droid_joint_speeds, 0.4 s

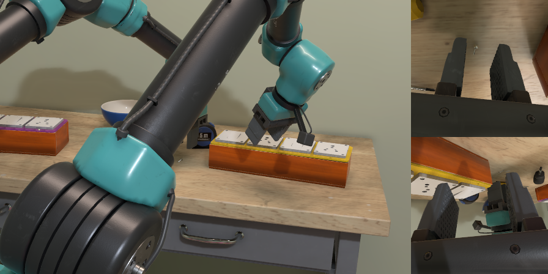R joints -9 45 86 16 38 -72, 707 -100 130, 16 52 -84, -93 36 4, 52. L joints -11 61 70 -24 55 -150, 772 139 48, 0 -1 -100, 7 -100 1, 28. Camera -400 -595 506, 82 48 -31, 51 -86 3

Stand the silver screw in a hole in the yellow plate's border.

[0.00, 0.00, 0.00, 0.00, 0.00, 0.00, 0.45, 0.03, 0.07, -0.01, -0.02, -0.06, -0.02, 0.70]
